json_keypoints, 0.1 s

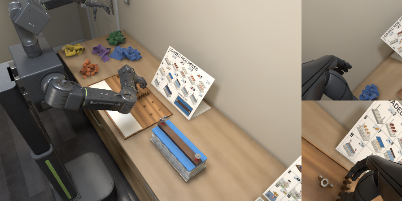R 568 9 79, -1 0 -100, 99 -10 -1, 32, tips 12 17 104, 20 62 105, 5 61 105, -8 33 56, -18 33 50. L 512 347 452, 20 -2 -98, -98 9 -20, 81, tips 13 10 103, 18 -89 104, 3 -90 105, -11 -90 102, -24 -88 86. Base. Camera 17 -951 1082, 39 58 -71, 84 -55 0
{"right": {"points": [569.1, 8.8, 199.4, 541.7, 11.5, 79.7, 593.3, 6.1, 79.1], "thumb": [12.3, 17.1, 104.3], "index": [19.5, 61.8, 105.2], "middle": [5.2, 61.4, 104.9], "ring": [-8.2, 33.4, 55.5], "little": [-18.3, 33.0, 49.9]}, "left": {"points": [488.3, 349.9, 569.3, 462.7, 351.9, 441.7, 560.8, 342.5, 461.5], "thumb": [12.6, 10.3, 103.3], "index": [17.7, -89.0, 104.2], "middle": [3.3, -89.5, 105.2], "ring": [-10.5, -90.1, 102.1], "little": [-23.7, -87.9, 85.7]}, "base": [0.0, 0.0, 0.000]}

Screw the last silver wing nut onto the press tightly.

{"right": {"points": [569.2, 44.0, 172.6, 542.9, 46.7, 52.7, 594.7, 41.4, 52.5], "thumb": [12.4, 16.9, 104.4], "index": [19.5, 62.0, 105.2], "middle": [5.1, 61.2, 105.1], "ring": [-8.3, 33.9, 55.6], "little": [-18.0, 32.3, 49.9]}, "left": {"points": [488.4, 350.0, 569.3, 462.7, 352.1, 441.8, 560.9, 342.6, 461.5]}, "base": [0.0, 0.1, 0.000]}
